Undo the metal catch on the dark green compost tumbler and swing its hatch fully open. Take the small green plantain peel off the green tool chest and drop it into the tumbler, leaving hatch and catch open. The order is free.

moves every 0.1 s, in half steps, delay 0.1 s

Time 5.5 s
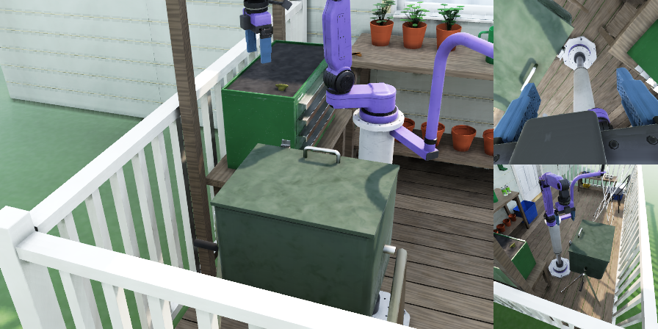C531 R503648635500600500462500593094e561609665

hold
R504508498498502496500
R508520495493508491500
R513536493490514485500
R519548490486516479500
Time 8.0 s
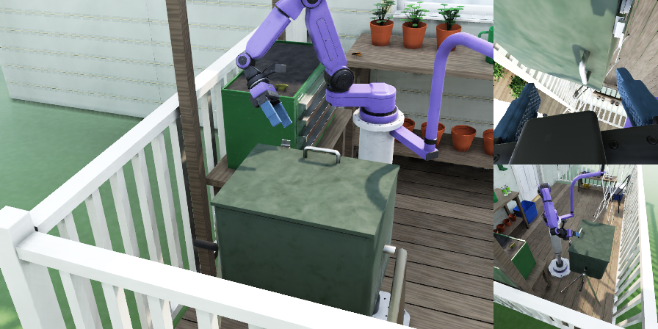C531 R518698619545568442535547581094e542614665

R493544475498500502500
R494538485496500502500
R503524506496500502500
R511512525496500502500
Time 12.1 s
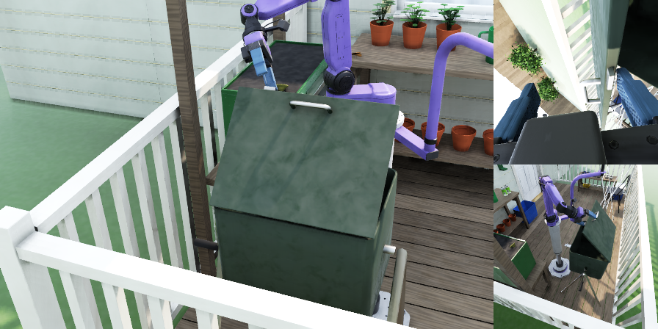C531 R507650593517558420525576560094e560610664

R465436415491512513500
R462444409491512513500
R460452408491512513500
R460460404489512513500
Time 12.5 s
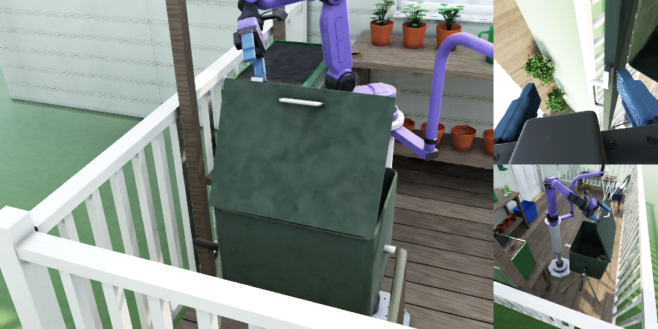C531 R499635574504554416522581554094e555610655

R459468400489514513500
R459478398491514511500
R457486398491514511500
R458496402491514511500
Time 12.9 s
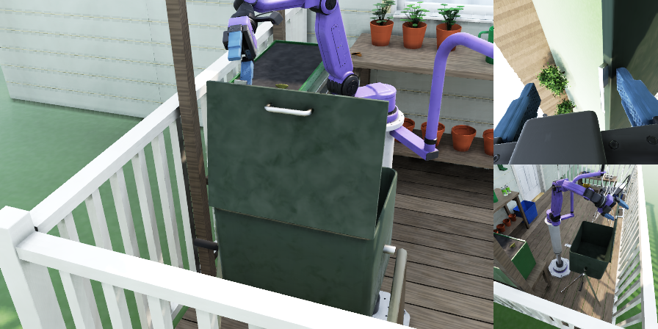C531 R490628552491549413520586546094e548614641

R460502410491512511500
R468506429493510509500
R479506452495508507500
R490504477
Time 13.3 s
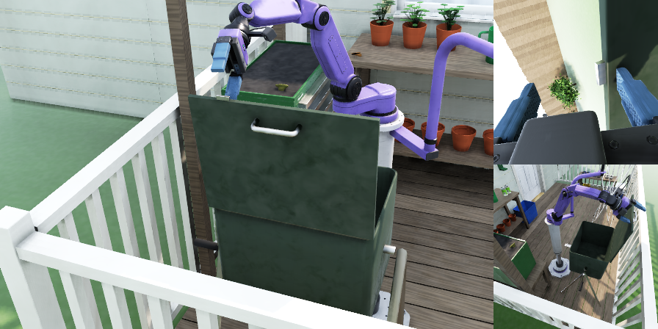C531 R482628532480543412517590540094e542620627

hold
hold
hold
hold
R499510524504506498488
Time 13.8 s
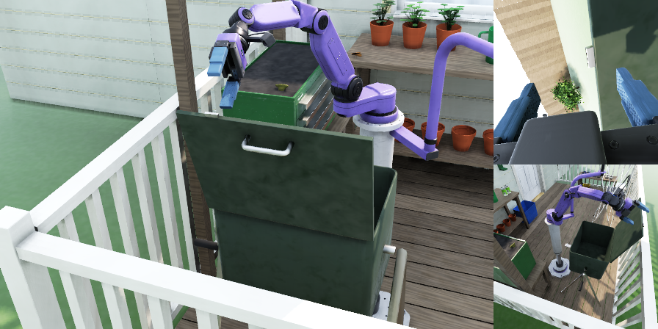C531 R481628529478541412516591538094e541621625

R500520554505510493500
R501528584509516489500
R501538606511522487500
R502544620513524487500
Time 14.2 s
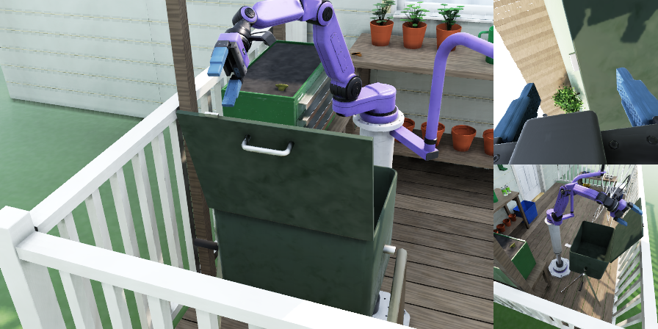C531 R481632540473546415523589540083e546616633

R501546629515524486500
R502548631516526484500
R504548632516526482500
R504548632514526484500
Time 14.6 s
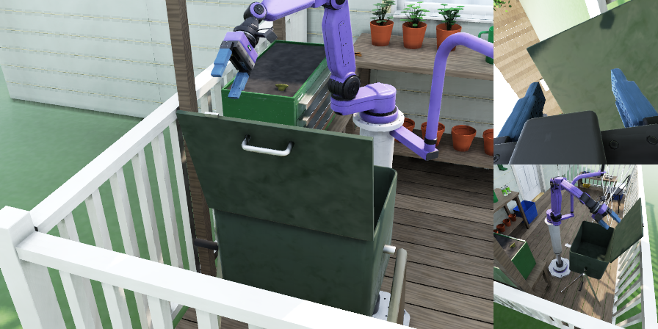C531 R481642568463557426540581542082e558610648

R502548631514526484500
R502548633514526484500e537498544
R504548632516526484500
R504546632516526482500
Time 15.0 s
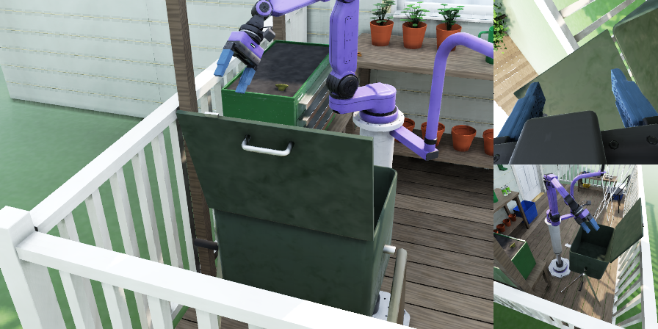C531 R482652597457568440558571540082e568609659

R504546632514526482500
R506546634514528484500
R508546632514528484500
R512546631512526483500
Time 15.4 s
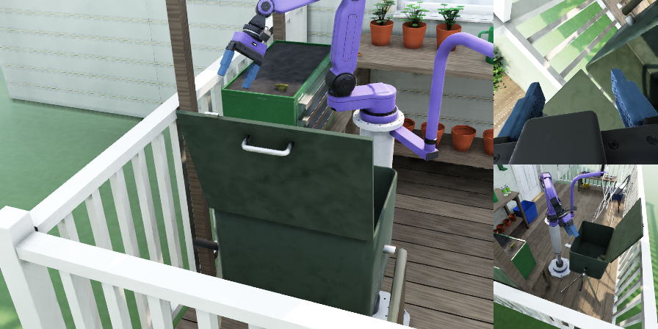C531 R484663627456579457573559533082e575610665

R514546633512528481500
R516546631512528481500
R520546631510528483500
R524544630510530483500
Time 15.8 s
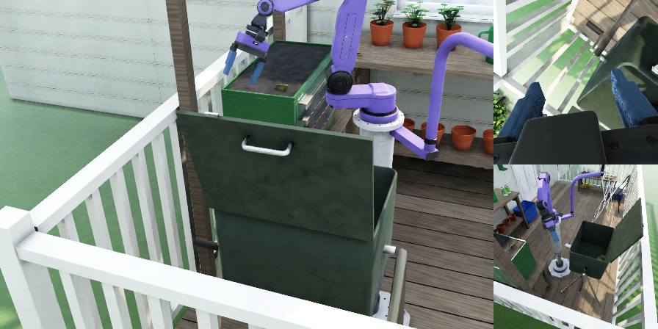C531 R487673656460587473586546521082e576610668

R527544628510530481500
R529544628508530481500
R534546629506530481500
R535544627506532479500
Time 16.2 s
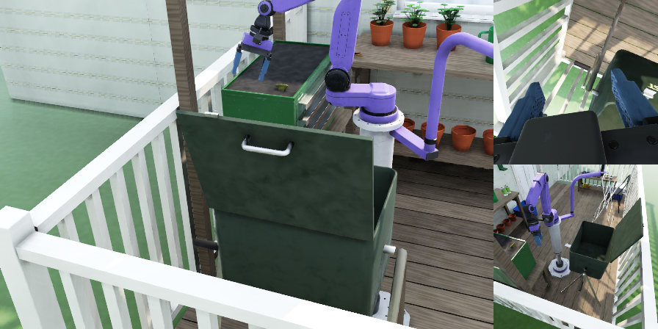C531 R493683684468594487594533503082e573609671

R537544625506532479500
R541544624504532481500
R543542624504534481500
R547542622504534481500
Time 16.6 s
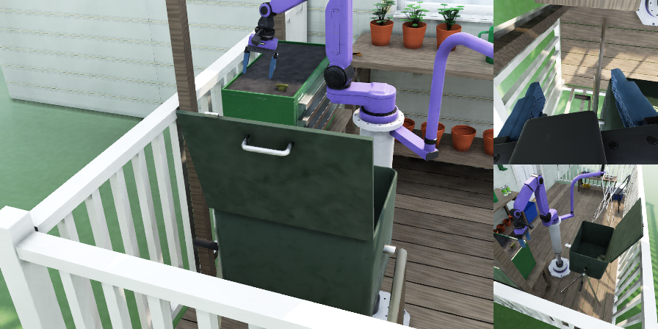C531 R502693712480598496596519480082e564609680

R548542618502534482500
R545538608500532484500
R542532594500528484500
R534524571501522488500
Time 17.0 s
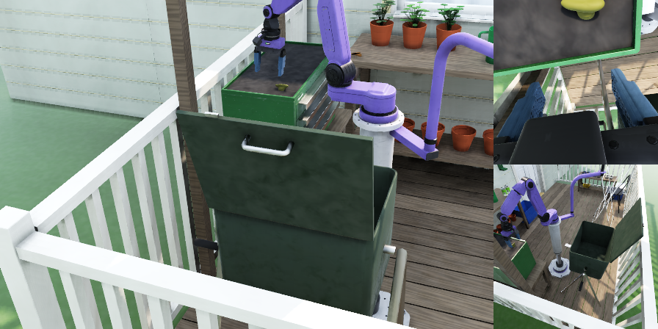C531 R513702738493600500590506456082e556612695

R521516546501514492500
R508508523
hold
hold
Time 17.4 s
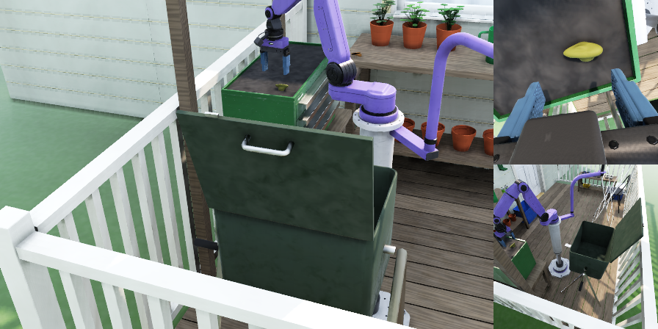C531 R518706749500600500584500446082e554614704

hold
R500500500
R502502502500502500500
R508516503500504500500
R517532504500508500500
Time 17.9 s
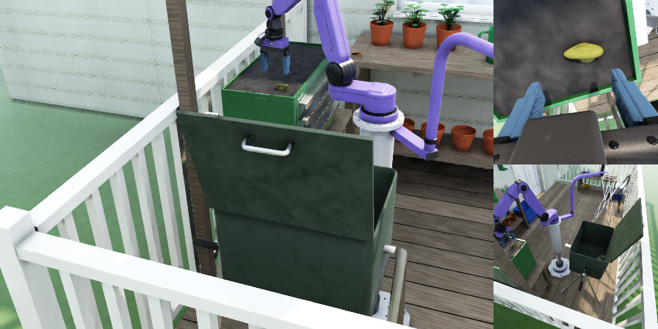C531 R518706749500600500584500446082e554614704

R521544508500510500500
R523550510500510500500
R517548504
R508540501500504500500
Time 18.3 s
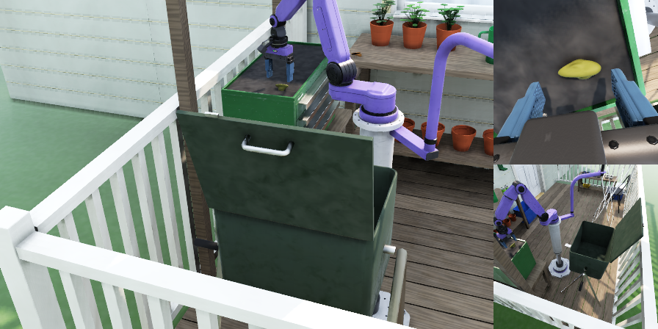C531 R522715751500600500580500441082e553616708

R502534502
R500528500
R500516500
hold
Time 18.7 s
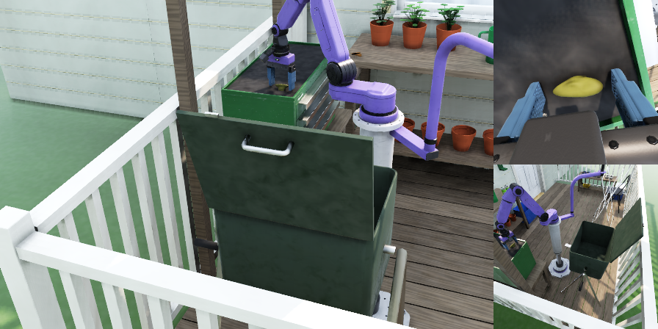C531 R523723751500600500579500439082e550618712

hold
R500500500500500500460
R500500500500500500460
R500500500500500500460
hold
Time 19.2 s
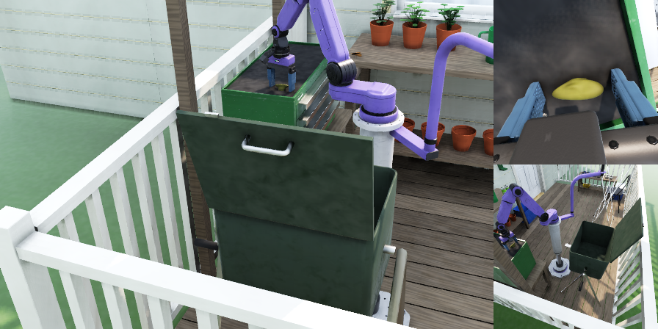C531 R524724751500600500579500439074e550618712

R500500500500500500460
R498500500500500500490
R500496498500500500490
R504480496500498502490
R509462491
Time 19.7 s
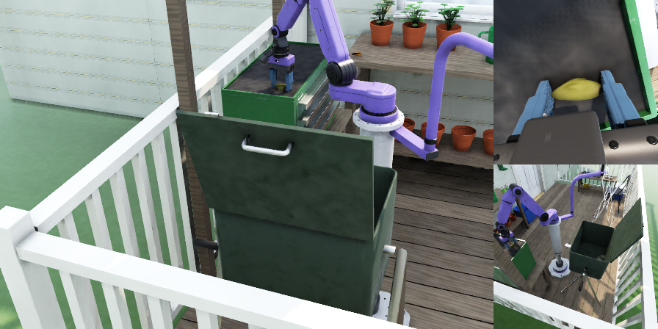C531 R523724751500600500579500439059e550618712

R513446487498500500500e533476468
R514438484
R513448487
R509466491
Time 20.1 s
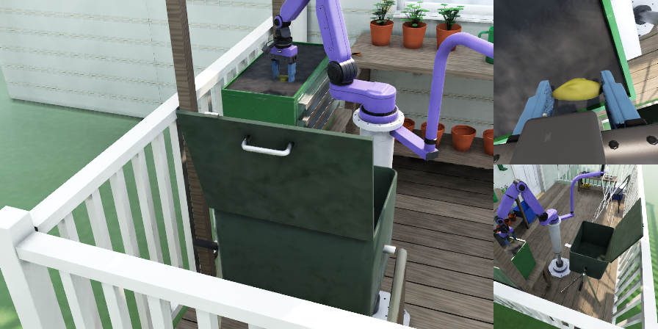C531 R526713748499600500580500440059e557613705

R506482495
hold
hold
hold
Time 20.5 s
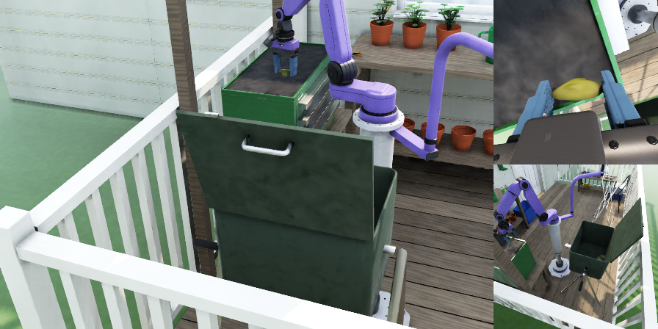C531 R527708747500600500580500440059e559612701

R486498479500492500500
R471494453498484500500
R456488426498478500500
R444486405496472500500
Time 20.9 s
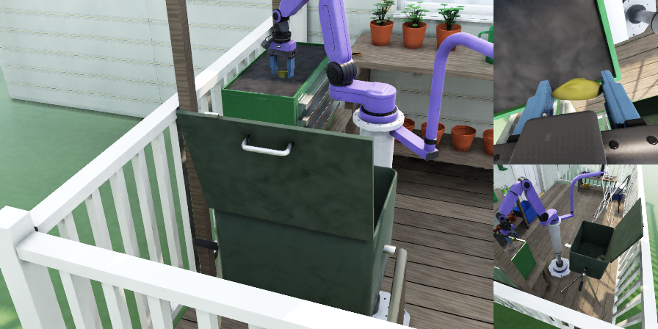C531 R523707740500600499584500446059e559612699

R437486394494466501500
R434484388494464503500
R436482384496464502500
R437484382496464500500
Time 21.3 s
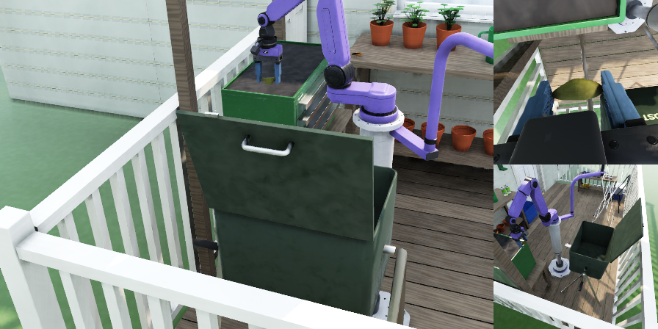C531 R509703716499600496595499470059e556611687

R443486381494464501500
R451488378494464501500
R461490373494462501500
R472492370494460499500
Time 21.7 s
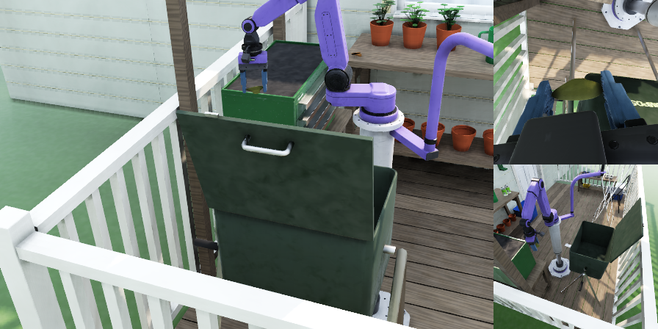C531 R497700689501600493600499498059e553611677

R484494369494460499500
R494496368494462501500
R506498367494462499500
R517500370494462499500
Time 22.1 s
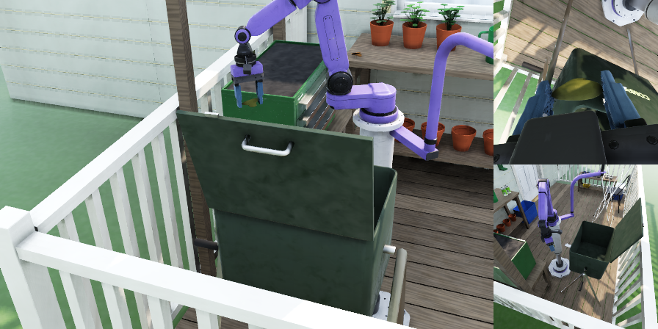C531 R494699659504599490596499528059e551611667

R529504370494462499500e502500462
R537506371496464498500
R545506377496466496500
R550508378496466496500
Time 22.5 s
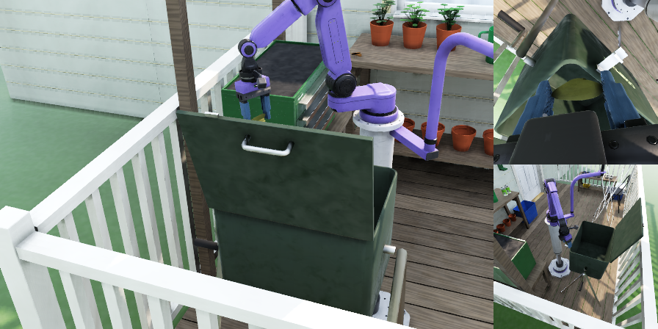C531 R501700630509599489584498554059e552611657

R552508378496464496500
R552510378494464497500
R552520380494466497500
R549536388496470498500
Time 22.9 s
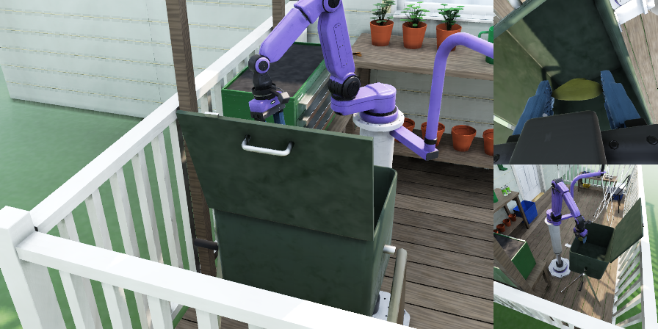C531 R512702603515598489566499575059e552612644

R542562405496474498500
R535590426496480498500
R523612455498490500500
R516622478
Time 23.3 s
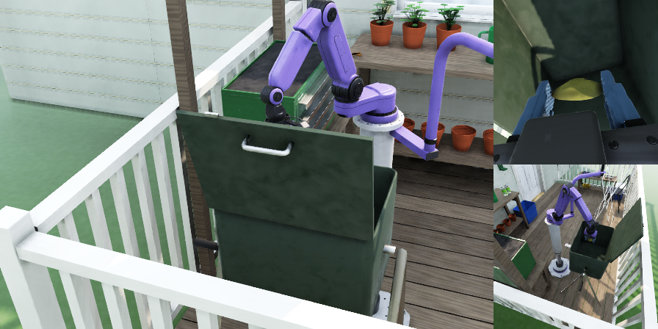C531 R521718584518598490551499586059e547617628

R511628489498500500500
R507626493
R508616495
R506602497
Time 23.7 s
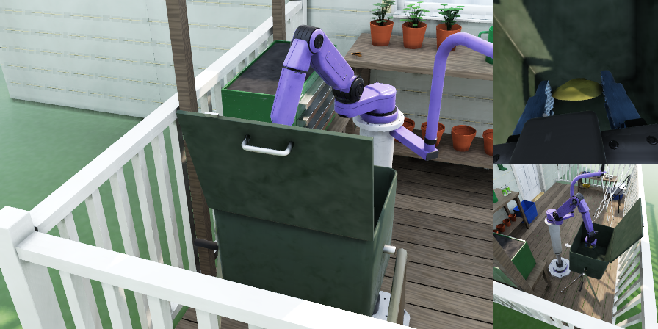C531 R524746581519598489551500586059e537630613

R504578498
R502550498
R502524500
hold
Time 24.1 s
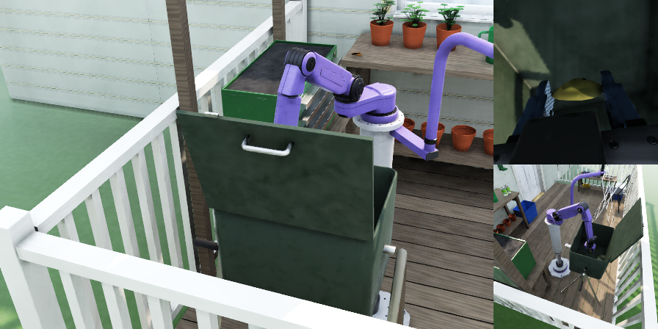C531 R525762580518598489551500586059e531642604

R500500500
hold
R500500500502500500535
hold
hold
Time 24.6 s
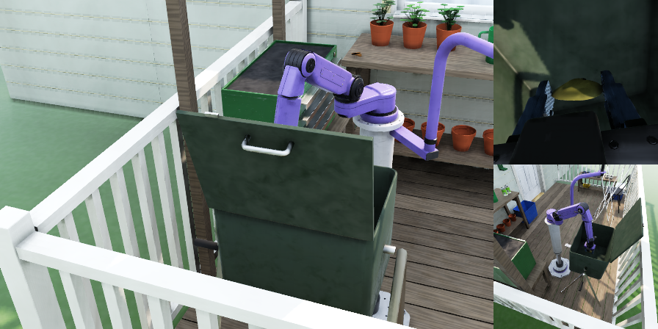C531 R525762580518598490551500586059e530643604

hold
hold
hold
R500496500
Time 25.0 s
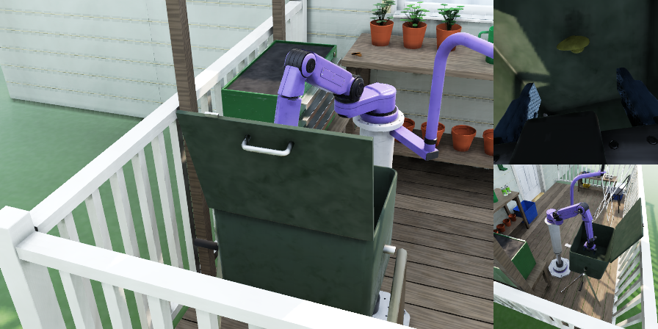C531 R525762580518598490551499586094e530643604

R500478502
R500456504
R503432506
R505410506
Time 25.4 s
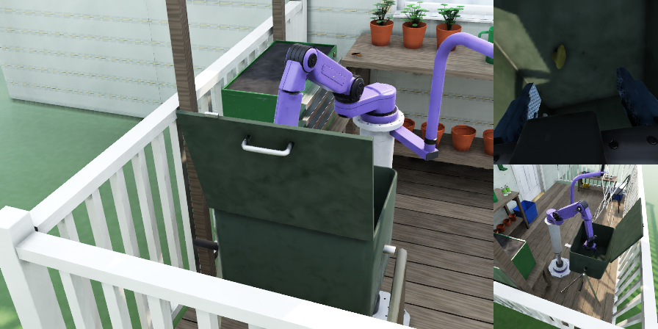C531 R525757580518598490551500586094e532639606

R505396508
R505386510
R503384510
R503384510
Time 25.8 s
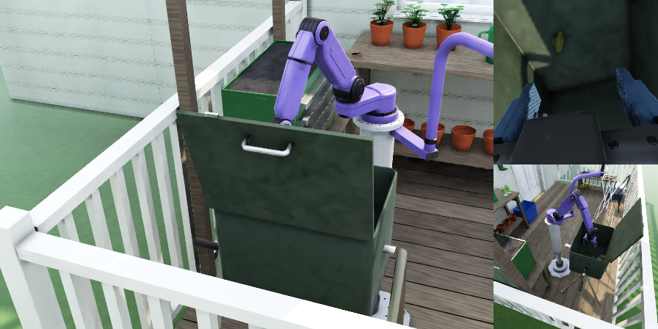C531 R526734582518598490551500586094e542623617

R505384508
R505386508
R505398508e536478553
R503412506
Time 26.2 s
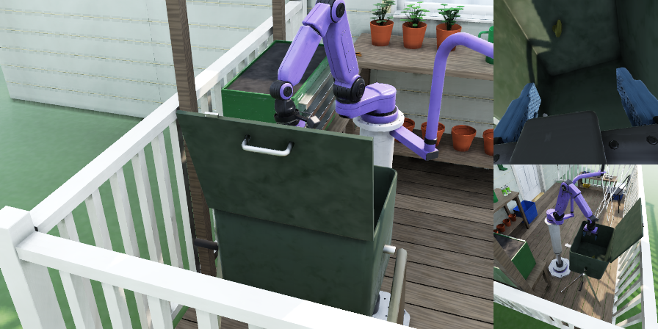C531 R527708584518598490551500586094e554614631

R503436506
R502458504
R500478500
hold
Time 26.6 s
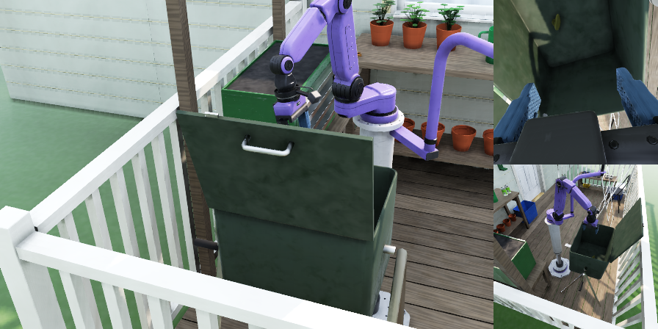C531 R527693586518598490551500586094e559611638

hold
hold
hold
hold
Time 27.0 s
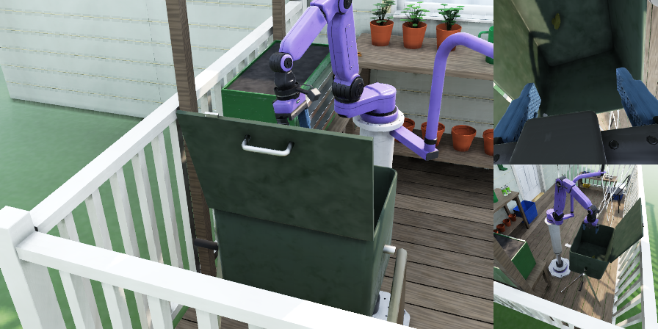C531 R527693585518598490551499586094e559611638

hold
hold
hold
hold
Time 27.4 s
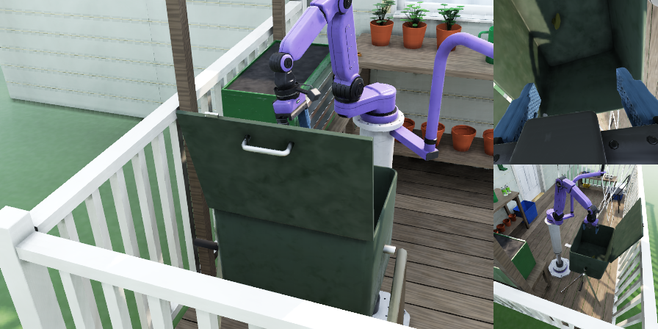C531 R527693585518598490551499586094e559611638

done
